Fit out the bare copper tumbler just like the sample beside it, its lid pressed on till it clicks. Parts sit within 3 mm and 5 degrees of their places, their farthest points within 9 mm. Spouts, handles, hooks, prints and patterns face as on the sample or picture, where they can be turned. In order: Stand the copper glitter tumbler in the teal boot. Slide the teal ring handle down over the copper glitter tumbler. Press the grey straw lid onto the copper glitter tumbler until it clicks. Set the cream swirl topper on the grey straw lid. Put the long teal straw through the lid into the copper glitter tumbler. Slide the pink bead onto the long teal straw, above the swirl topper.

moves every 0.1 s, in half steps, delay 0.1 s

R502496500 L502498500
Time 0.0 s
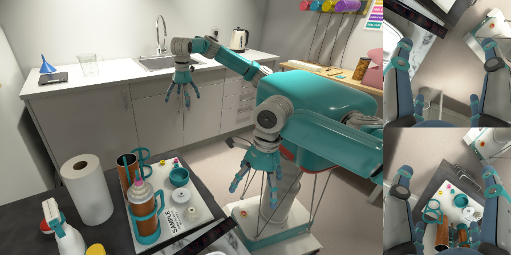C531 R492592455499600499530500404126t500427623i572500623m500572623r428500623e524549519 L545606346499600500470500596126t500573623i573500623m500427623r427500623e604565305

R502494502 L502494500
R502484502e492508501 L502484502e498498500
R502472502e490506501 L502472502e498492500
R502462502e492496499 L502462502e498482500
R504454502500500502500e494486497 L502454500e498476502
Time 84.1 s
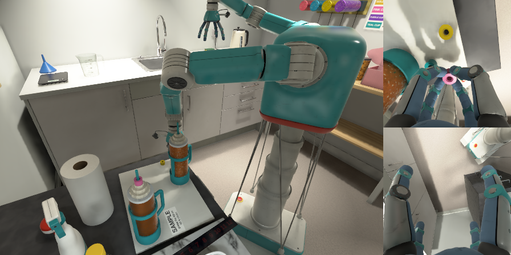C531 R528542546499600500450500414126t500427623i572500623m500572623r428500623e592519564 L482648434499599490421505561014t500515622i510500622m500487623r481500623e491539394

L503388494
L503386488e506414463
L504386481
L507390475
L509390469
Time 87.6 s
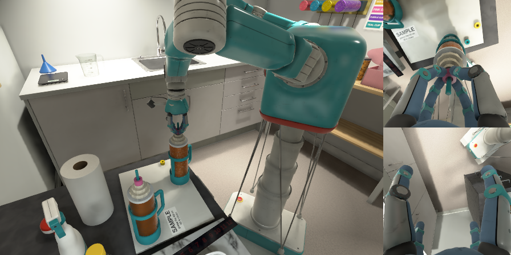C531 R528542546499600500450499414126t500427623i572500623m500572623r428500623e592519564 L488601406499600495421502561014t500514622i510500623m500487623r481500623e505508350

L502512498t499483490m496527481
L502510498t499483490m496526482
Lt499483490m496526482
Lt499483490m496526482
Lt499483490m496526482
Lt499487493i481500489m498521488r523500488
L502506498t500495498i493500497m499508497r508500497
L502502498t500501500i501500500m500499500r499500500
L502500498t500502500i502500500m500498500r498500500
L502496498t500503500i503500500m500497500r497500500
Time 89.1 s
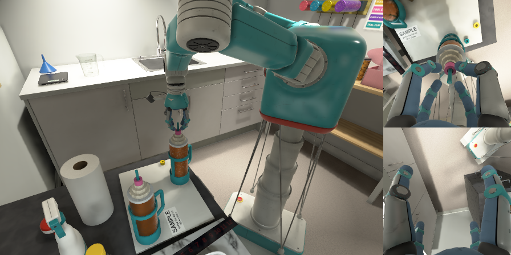C531 R528542546499600500450500414126t500427623i572500623m500572623r428500623e592519564 L488593406499600495421502561041t500529623i525500623m500474623r470500623e507506347

L521398510r499500500e524470485
L547416521
L568440530
L566464529
L549480523
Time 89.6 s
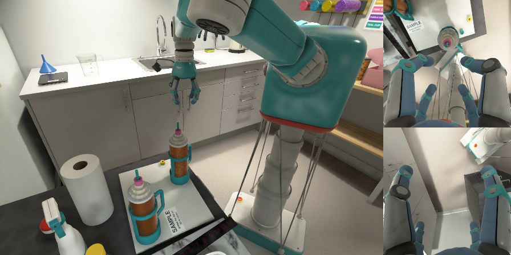C531 R528542546499600500450499414126t500427623i572500623m500572623r428500623e592518564 L499569411498600495421502561059t500537623i536500623m500464623r463500623e513498345

L527490511
hold
hold
L502498500
hold
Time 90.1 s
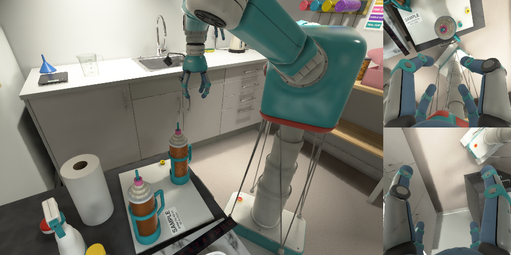C531 R528542546499600500450499414126t500427623i572500623m500572623r428500623e592518564 L503567413499600495421502561059t500537623i536500623m500464623r463500623e513497346

hold
hold
hold
hold
hold
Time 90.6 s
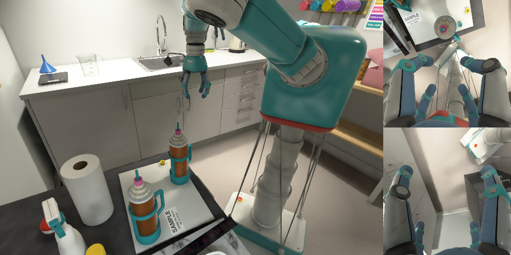C531 R528542546499600500450499414126t500427623i572500623m500572623r428500623e592518564 L504567413499600495421502561059t500537623i536500623m500464623r463500623e513497346

done
